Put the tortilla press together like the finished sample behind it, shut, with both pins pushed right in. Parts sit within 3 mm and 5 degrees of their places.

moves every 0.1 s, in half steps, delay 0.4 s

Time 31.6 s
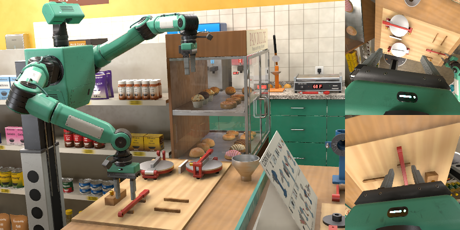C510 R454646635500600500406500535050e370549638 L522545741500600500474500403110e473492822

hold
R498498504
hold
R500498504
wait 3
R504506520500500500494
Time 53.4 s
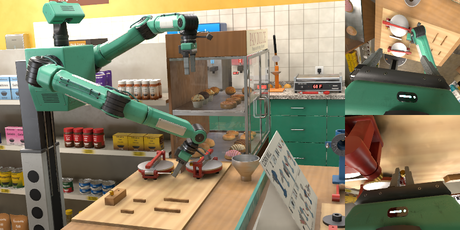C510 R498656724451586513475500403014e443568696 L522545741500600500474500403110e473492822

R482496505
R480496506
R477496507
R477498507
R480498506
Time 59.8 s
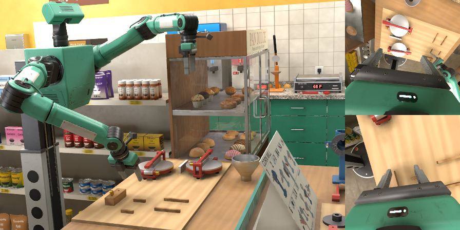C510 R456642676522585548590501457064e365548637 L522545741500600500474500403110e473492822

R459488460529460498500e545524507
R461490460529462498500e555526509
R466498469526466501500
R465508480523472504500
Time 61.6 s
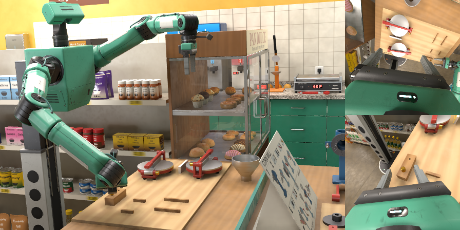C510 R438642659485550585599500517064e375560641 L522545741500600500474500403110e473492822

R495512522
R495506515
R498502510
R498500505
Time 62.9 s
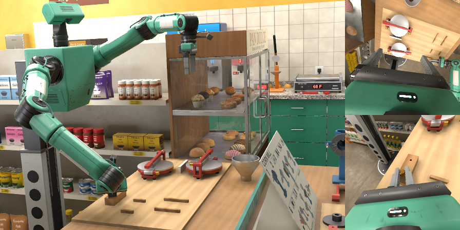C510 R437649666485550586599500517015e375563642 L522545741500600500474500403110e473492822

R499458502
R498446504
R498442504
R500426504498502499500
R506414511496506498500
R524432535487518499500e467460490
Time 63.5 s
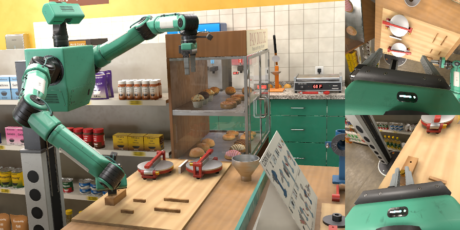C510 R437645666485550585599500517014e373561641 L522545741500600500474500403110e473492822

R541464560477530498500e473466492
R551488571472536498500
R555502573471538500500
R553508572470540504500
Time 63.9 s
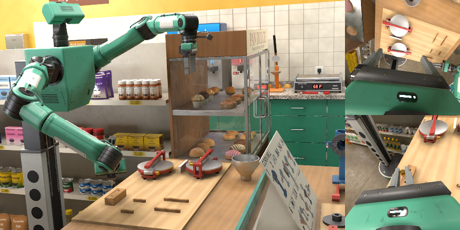C510 R438630667487551585599499515014e366553638 L522545741500600500474500403110e473492822

R552510569469540506500
R551508571471538507500
R551506571472538509500
R548504570473540512500e576490508
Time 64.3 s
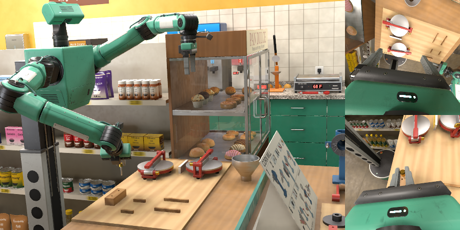C510 R448626681507567574600500490014e360547637 L522545742500600500474500403110e473492822

R547504571473540512500
R546504569474538515500
R545506571477540518500
R544504568478540521500
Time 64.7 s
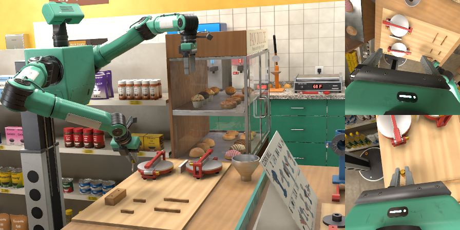C510 R460629697521583552592500462014e368546637 L522545741500600500474500403110e473492822

R541504569478540521500
R540504573479540521500e625502567
R540502573483540523500e622500579
R540502573484538526500
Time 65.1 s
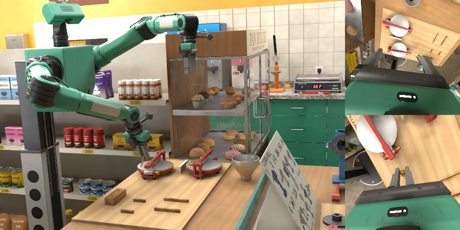C510 R470630712523593528577500436014e390545642 L522545741500600500474500403110e473492822

R539502574486538527500
R536502575488538527500
R535502577490538528500
R535500577492538527500
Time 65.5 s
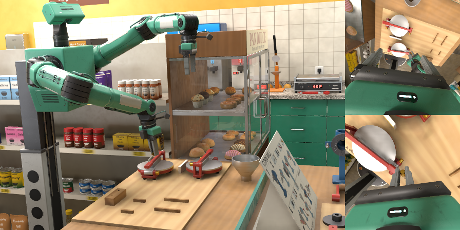C510 R479631727511599507554500416014e417546656 L522545741500600500474500403110e473492822

R537500578494538528500
R537500578496538529500
R535502579498538528500
R536504582502538529500
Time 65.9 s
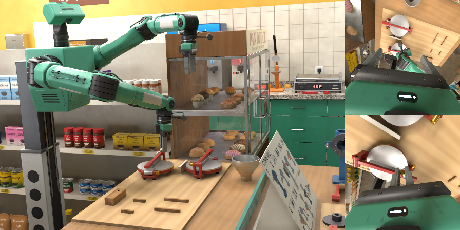C510 R487632742492600498531500405014e437549677 L522545741500600500474500403110e473492822

R534510576503536528500
R520530564504530521500
R505550546503520512500
R495546522502510505500
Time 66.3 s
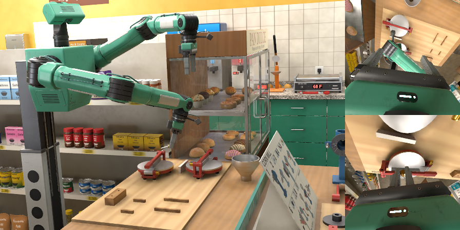C510 R496633759469595499502500400014e449555701 L522545742500600500474500403110e473492822

R492530507
R495514498
R496506498
R496502500
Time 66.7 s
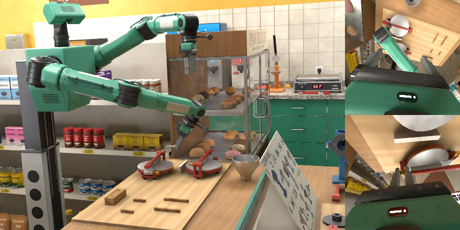C510 R502640776451587512476500403014e452563722 L523545742500600500474500403110e473492822

hold
hold
hold
hold
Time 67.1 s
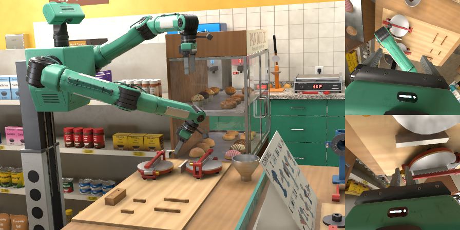C510 R501644777451586513475501403014e452566725 L522545742500600500474500403110e473492822

hold
hold
R498498499
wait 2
R496498500
hold
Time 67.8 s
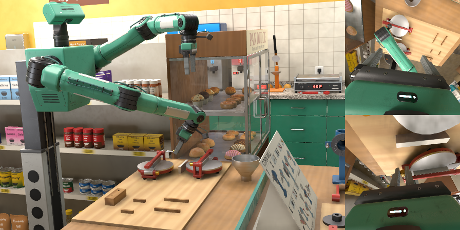C510 R501645777451586513475501403014e452566724 L522545742500600500474500403110e473492822

hold
R494504499498502499500
R490508498
R492506499
R496502498
hold
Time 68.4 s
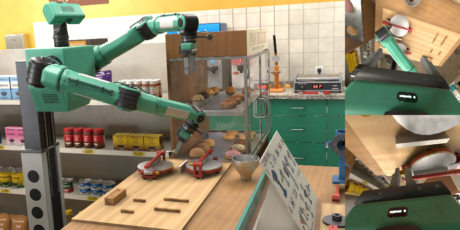C510 R501645777451586513475501403014e452566724 L522545742500600500474500403110e473492822

R496498500
hold
hold
hold
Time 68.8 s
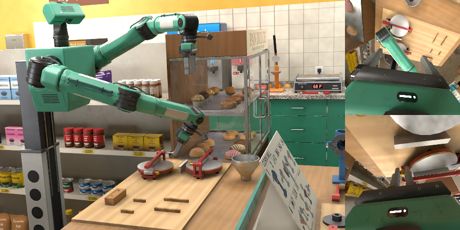C510 R500647776451586513474500403014e451567724 L522545742500600500474500403110e473492822

R492498503501502498500
R485496504
R480496504501502498500
R478496505
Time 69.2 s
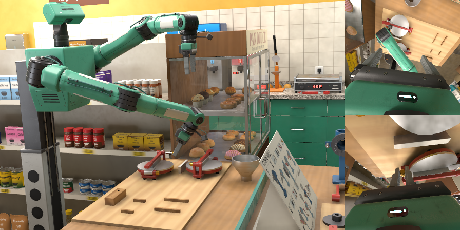C510 R500647776452586513474500403014e451567723 L522545742500600500474500403110e473492822

R478498505
R478500505
R482498505
R487498505
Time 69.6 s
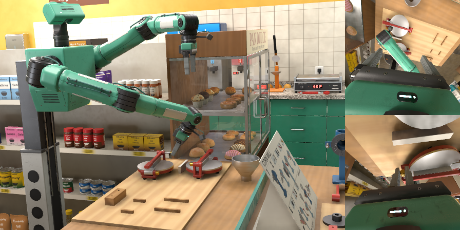C510 R498646777453587514472501404014e451567720 L522545742500600500474500403110e473492822

hold
hold
hold
hold
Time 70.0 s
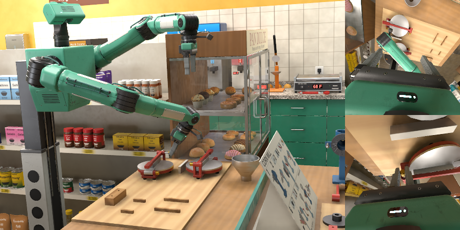C510 R495646778453587514472501404014e450567716 L523545742500600500474500403110e473492822

hold
R482498505
R473498507
R473498507
R480498506
R482498505
R485498504
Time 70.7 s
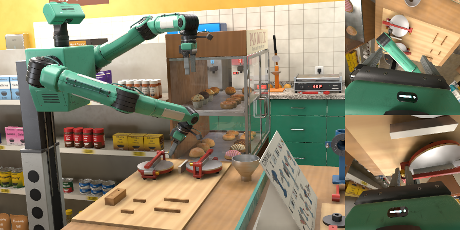C510 R494646778453587514472501404014e450567716 L523545742500600500474500403110e473492822

R487498505
R485498504
hold
hold
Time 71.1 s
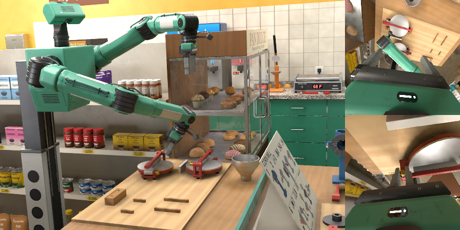C510 R491646779454587514472501404014e449567713 L523545742500600500474500403110e473492822

hold
hold
hold
R489498504499500502511
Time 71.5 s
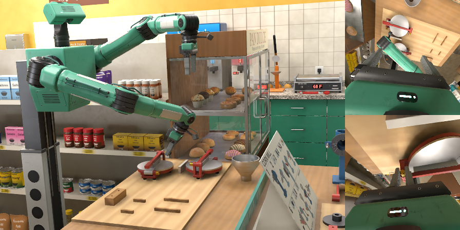C510 R490646779454588514472501404014e449567712 L523545742500600500474500403110e473492822

hold
hold
hold
R505488498
R516468494
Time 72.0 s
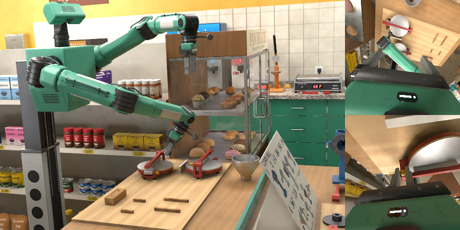C510 R489646779453587514472500404025e449567713 L523545742500600500474500403110e473492822

R527440488500500500534
R531420479
R530410472
R523416469
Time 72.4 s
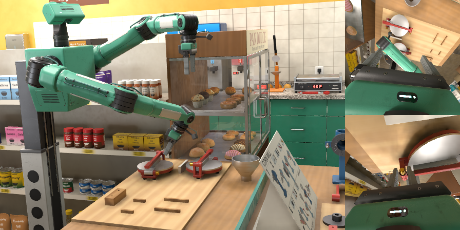C510 R490644779453587514472500404025e449567713 L522545742500600500474500403110e473492822

R515436472
R508458482
R504476491
R502488496
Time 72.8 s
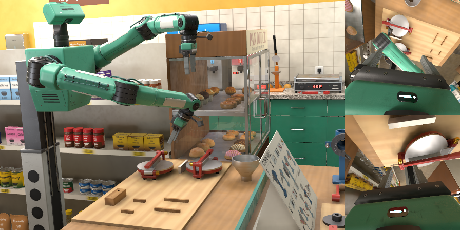C510 R497627774453587514472500404059e451558711 L522545742500600500474500403110e473492822

R500494500
R498496499
hold
hold
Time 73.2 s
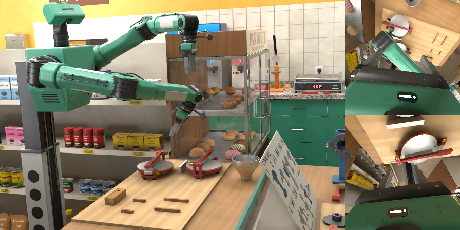C510 R499619770453587514472500404059e451553708 L522545742500600500474500403110e473492822

hold
hold
hold
hold
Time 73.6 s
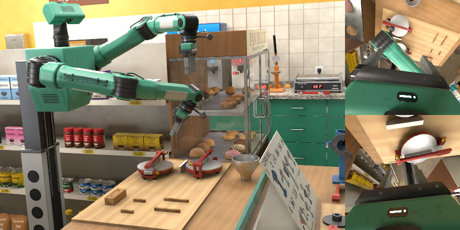C510 R499619770453587514472500404059e452552708 L522545742500600500474500403110e473492822

R497498503
hold
hold
hold
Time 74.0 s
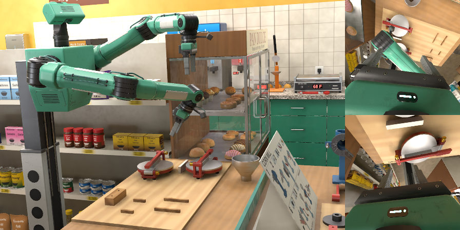C510 R499619770453587514472500404059e452552708 L522545742500600500474500403110e473492822

hold
hold
hold
hold
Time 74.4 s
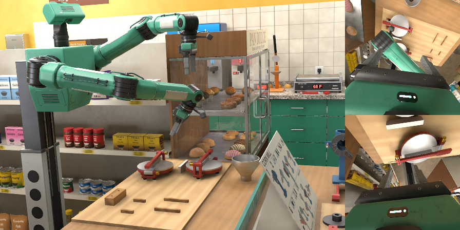C510 R499619770453587514472500404059e452552708 L522545742500600500474500403110e473492822

done
